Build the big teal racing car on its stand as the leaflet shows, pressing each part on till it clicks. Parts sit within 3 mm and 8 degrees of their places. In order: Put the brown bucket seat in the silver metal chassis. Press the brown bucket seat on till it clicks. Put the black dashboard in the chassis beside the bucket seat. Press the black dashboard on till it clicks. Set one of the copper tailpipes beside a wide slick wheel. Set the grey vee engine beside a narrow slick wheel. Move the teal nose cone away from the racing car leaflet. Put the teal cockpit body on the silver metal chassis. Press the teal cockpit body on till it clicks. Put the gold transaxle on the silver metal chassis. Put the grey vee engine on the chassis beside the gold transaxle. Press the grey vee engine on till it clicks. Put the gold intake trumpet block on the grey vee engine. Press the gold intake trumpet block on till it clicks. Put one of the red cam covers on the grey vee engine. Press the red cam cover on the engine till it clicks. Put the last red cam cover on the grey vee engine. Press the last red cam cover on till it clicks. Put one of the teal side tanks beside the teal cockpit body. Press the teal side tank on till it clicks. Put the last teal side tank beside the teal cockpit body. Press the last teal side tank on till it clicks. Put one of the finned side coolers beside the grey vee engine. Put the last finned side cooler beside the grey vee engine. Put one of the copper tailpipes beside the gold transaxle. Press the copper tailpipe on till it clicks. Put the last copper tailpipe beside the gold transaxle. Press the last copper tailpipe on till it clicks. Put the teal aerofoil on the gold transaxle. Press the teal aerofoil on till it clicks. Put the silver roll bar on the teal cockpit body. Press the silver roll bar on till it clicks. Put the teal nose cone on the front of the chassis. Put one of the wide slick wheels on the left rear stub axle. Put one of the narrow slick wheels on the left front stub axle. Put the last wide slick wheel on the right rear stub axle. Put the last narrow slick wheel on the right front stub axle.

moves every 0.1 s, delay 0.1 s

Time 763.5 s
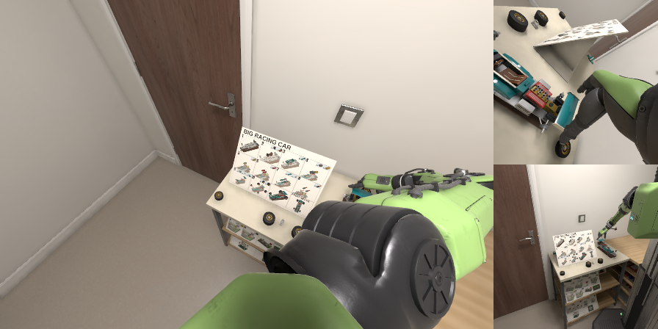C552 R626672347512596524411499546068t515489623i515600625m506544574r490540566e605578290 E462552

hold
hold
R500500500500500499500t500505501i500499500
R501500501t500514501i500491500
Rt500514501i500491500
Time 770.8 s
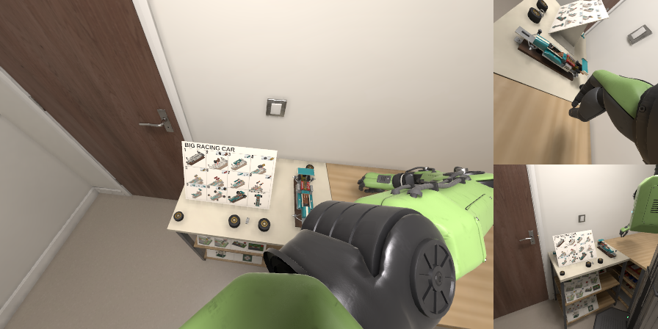C552 R626671348513596524411500546000t515537624i516557626m506544574r490540566e605578290 E462552

R482490516501492500500t500483500i499517499
R471486524501488501500t500483500i499517500
R462483529502485501500
R457482529502483501500
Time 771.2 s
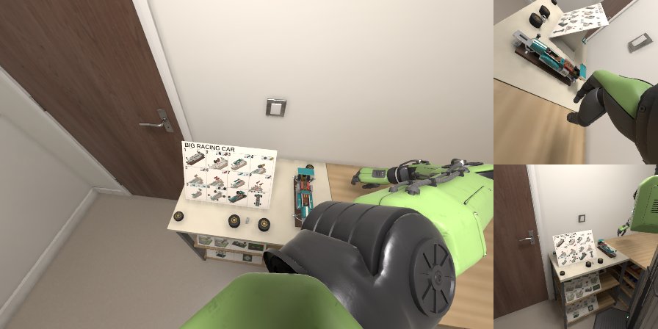C552 R618667356509596527406499534022t515521624i515573625m507544575r490540566e604572297 E462552

R454481526501483501500
R453482521500482501500
R451482518500482501500
R449483515500482502500
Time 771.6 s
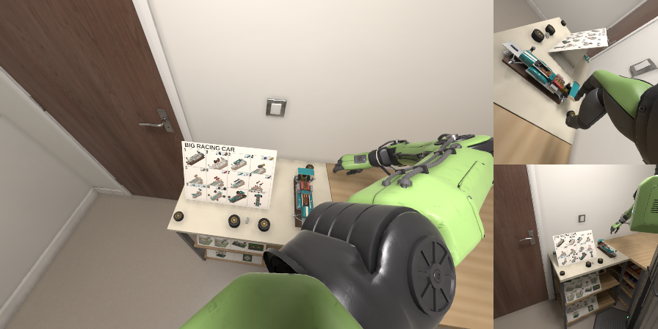C552 R598660366501596529400498509026t515519624i515575626m507544575r490540566e600564307 E462552

R448484512500482502500
R448485508500482501500
R447485505499482501500
R446486501499482501500
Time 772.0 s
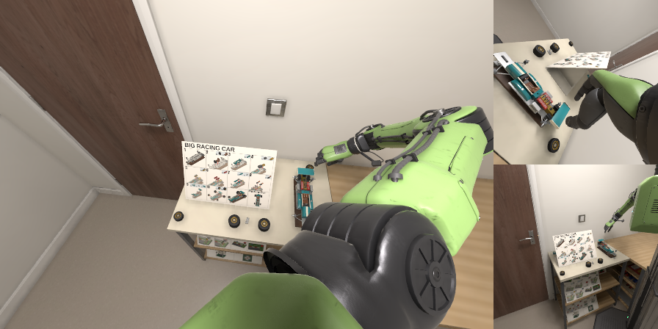C552 R576653371492596528401496483026t515519624i515575626m507544575r490540566e594556316 E462552

R446486498499482501500
R447487495499482500500
R447487492499482500500
R447487489500482500500
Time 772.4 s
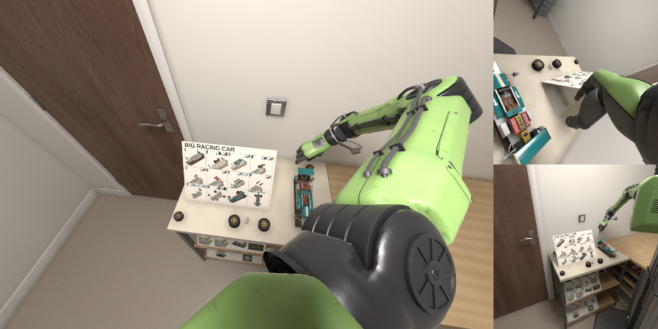C552 R554648370485596523409496459026t515519624i515575626m507544575r490540566e585548325 E462552

R448487486500482500500
R449488482500482499500
R450488479500482499500
R452488475500481499500
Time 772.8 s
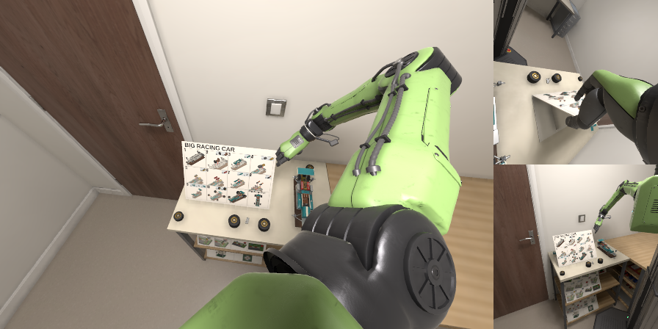C552 R532643363480596518423496436026t515519624i515575626m507544575r490540566e573539333 E462552

R455488471499481498500
R458489467499481498500
R461489463500481498500
R465489460500481498500
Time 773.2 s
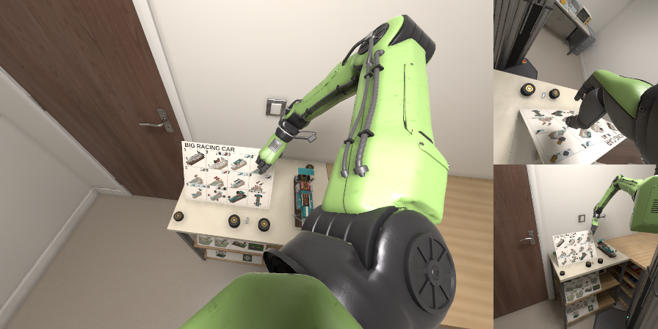C552 R514639350480597512443498418026t515519624i515575626m507544575r490540566e558530338 E462552

R471490458499482497500
R479491461499484497500
R485493467499487497500
R491495475499490498500
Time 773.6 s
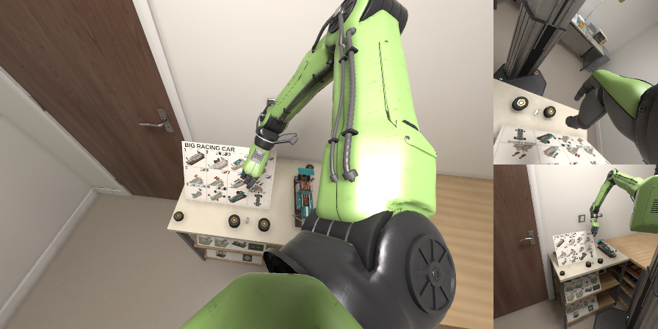C552 R503635334482598507465500406026t515519624i515575626m507544575r490540566e543522339 E462552

R496497482499493499500
R499498490499496499500
hold
R500500500500500500500
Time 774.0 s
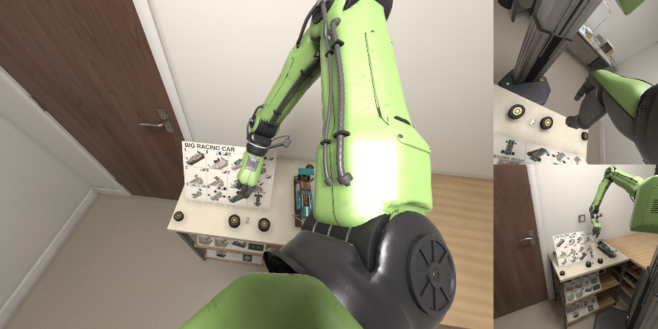C552 R501634327484599505474500404026t515519624i515575626m507544575r490540566e538520339 E462552

R500500500
hold
R500500500
R500502500
